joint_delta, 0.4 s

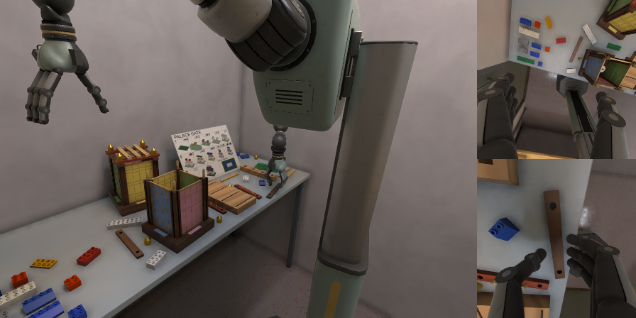R joints 59 78 -125 99 -26 -14 -74, 249 -492 43, -1 0 -100, -100 3 1, 33, tips 0 -26 145, 23 25 146, 0 24 147, -23 25 147. L joints 140 46 -136 109 -73 29 -126, 503 311 498, 1 0 -100, 0 -100 0, 126, tips 0 76 145, 23 -74 147, 0 -74 147, -23 -74 147. Torso joints 914. Base. Camera -96 644 604, 42 -84 -34, -89 -46 4

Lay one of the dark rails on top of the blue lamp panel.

R478475497471524508504501t500500500i500500500m500500500r500500500 B500500500
